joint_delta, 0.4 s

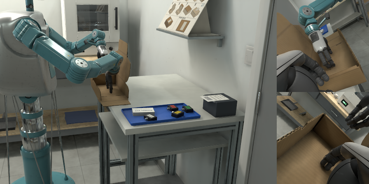R joints 55 32 -62 91 83 -67 -46, 447 -74 937, 1 0 -100, -2 100 0, 67, tips 16 5 124, 21 88 125, 5 85 125. L joints 42 33 -34 110 74 -82 -17, 423 99 1025, -10 -12 -99, -36 93 -8, 20, tips 15 -30 124, 21 -64 126, 4 -65 125. Torso joints 383. Base. Camera 226 -1705 1442, 22 93 -30, 97 -23 1

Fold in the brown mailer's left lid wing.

R491498496487499505488498t499503501i500499500m500502501 L450541593454593513625501t500501500i500500500m500500500
